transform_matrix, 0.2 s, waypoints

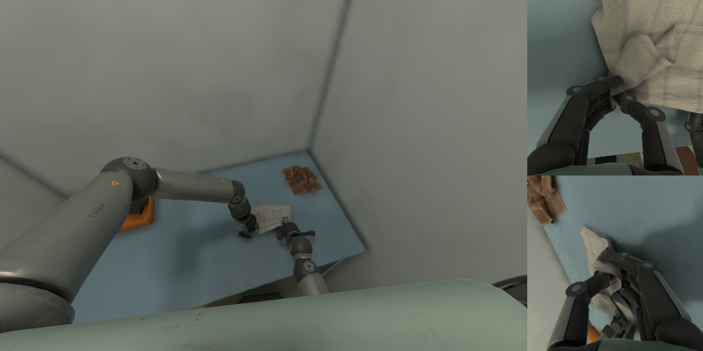R 460 -135 828, 66 5 -75, -75 -3 -66, 0, tips 0 -6 145, 23 -4 144, 0 10 150, -23 -4 145. L 453 26 821, 0 -9 -100, 5 -100 9, 0, tips 0 6 143, 23 -1 144, 0 -12 148, -23 -5 145. Base. Head -6 53. Camera 128 -8 1650, 60 -6 -80, -10 -100 0
right matrix: 0.057 -0.750 0.659 0.460 -0.998 -0.028 0.054 -0.135 -0.022 -0.661 -0.750 0.828; gripper: 0.000; thumb: 0.000 -0.006 0.145; index: 0.023 -0.004 0.144; middle: 0.000 0.010 0.150; ring: -0.023 -0.004 0.145
left matrix: 0.999 0.049 0.000 0.453 0.049 -0.995 -0.085 0.026 -0.005 0.085 -0.996 0.821; gripper: 0.000; thumb: 0.000 0.006 0.143; index: 0.023 -0.001 0.144; middle: 0.000 -0.012 0.148; ring: -0.023 -0.005 0.145
base: 0.000 0.000 0.000
head: -0.099 0.919

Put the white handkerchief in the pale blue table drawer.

right matrix: 0.056 -0.750 0.659 0.460 -0.998 -0.028 0.054 -0.135 -0.022 -0.661 -0.750 0.828; thumb: 0.000 0.006 0.139; index: 0.023 -0.005 0.144; middle: 0.000 -0.006 0.144; ring: -0.023 -0.004 0.144
left matrix: 0.999 0.049 -0.003 0.453 0.049 -0.995 -0.085 0.029 -0.007 0.085 -0.996 0.819; gripper: 0.001; thumb: 0.000 0.011 0.144; index: 0.023 -0.010 0.147; middle: 0.000 -0.010 0.147; ring: -0.023 -0.010 0.146
